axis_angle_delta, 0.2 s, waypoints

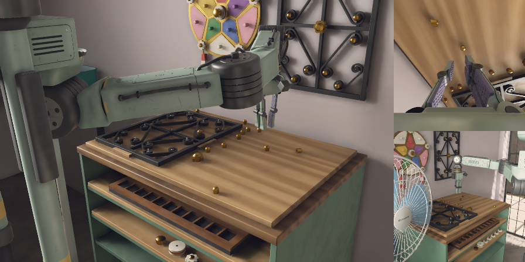R 790 -144 96, 0 1 -100, -93 38 1, 24. Base. Camera -136 -697 477, 70 62 -36, 66 -75 -2

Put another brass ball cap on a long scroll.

position: 0.8 -2.6 0.0; rotation: -0.01 -0.02 1.00 20.5
